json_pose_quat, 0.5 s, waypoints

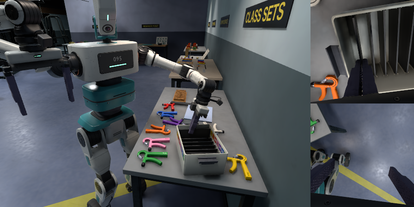R 291 -369 386, 0 0 -100, 0 -100 0, 128. L 477 199 100, -17 -17 -97, 72 -70 0, 3. Base. Camera 889 -494 606, -64 65 -40, 72 70 -1
{"right": {"position": [0.291, -0.369, 0.386], "rotation": [0.000, -1.000, 0.000, -0.001], "gripper": 0.128}, "left": {"position": [0.477, 0.199, 0.100], "rotation": [0.045, 0.914, 0.387, -0.111], "gripper": 0.003}, "base": [0.000, 0.000, 0.000]}

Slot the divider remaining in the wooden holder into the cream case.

{"left": {"position": [0.477, 0.199, 0.057], "rotation": [0.045, 0.914, 0.387, -0.110], "gripper": 0.000}}
